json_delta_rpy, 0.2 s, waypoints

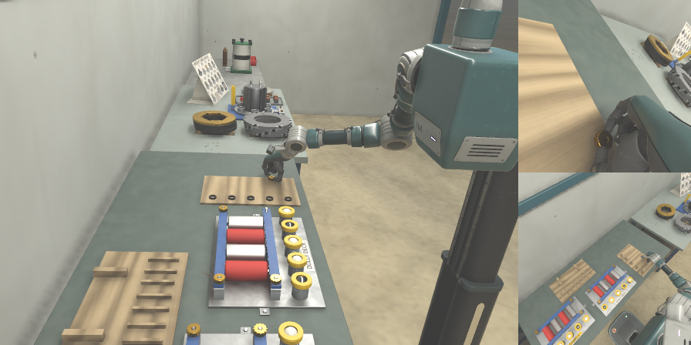R 365 -589 10, -1 0 -100, 56 -83 0, 11, tips 18 28 106, 18 64 108, 7 44 71, -10 40 63, -21 39 56. Base. Camera 495 815 693, -5 -91 -42, -100 3 5

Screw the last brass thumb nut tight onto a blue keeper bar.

{"arm": {"position": {"x": 0.8, "y": 3.5, "z": 28.2}, "rotation": {"roll": 0.0, "pitch": 0.0, "yaw": 0.8}, "grip": 0.00, "thumb": {"thumb_x": 0.5, "thumb_y": 8.5, "thumb_z": -3.1}, "index": {"index_x": 1.2, "index_y": -10.2, "index_z": -4.2}, "middle": {"middle_x": 0.0, "middle_y": 0.0, "middle_z": -2.2}, "ring": {"ring_x": 0.0, "ring_y": 0.0, "ring_z": -3.0}, "little": {"little_x": 0.8, "little_y": 0.3, "little_z": -1.5}}, "base": {"forward": 0.0, "left": 0.1, "turn_left": 0.0}}
